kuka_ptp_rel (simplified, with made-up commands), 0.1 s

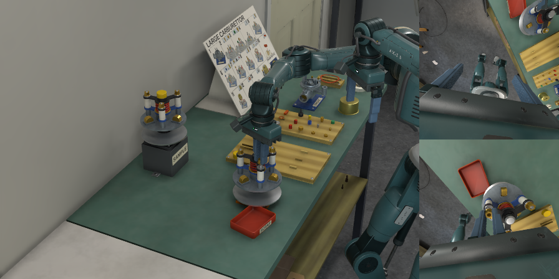R joints 88 14 -82 67 -95 96 -153, 555 -62 185, 0 0 -100, 42 -91 0, 14. L joints 133 32 -95 107 130 -97 76, 340 93 393, 0 0 -100, 0 -100 0, 110. Torso joints 432. Base. Camera 1136 1393 1198, -24 -82 -52, -96 29 -2

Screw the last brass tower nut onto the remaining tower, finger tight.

R: PTP_REL {A1 -0.11, A2 0.01, A3 -0.05, A4 -0.01, A5 -0.06, A6 -0.11, A7 -0.03}
R: GRIP(8.0)
